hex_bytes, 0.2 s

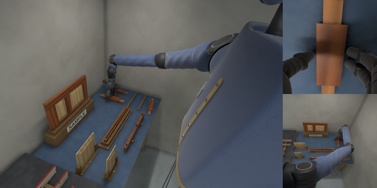R -174 944 1254, 0 100 0, 35 0 94, 69, tips 0 -46 177, 15 45 178, -15 45 178. Base. Camera 972, 6 58 81, 99 -11 0

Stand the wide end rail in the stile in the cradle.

8097FD84F8008008009A98008258008007DC8008007DC800800800800
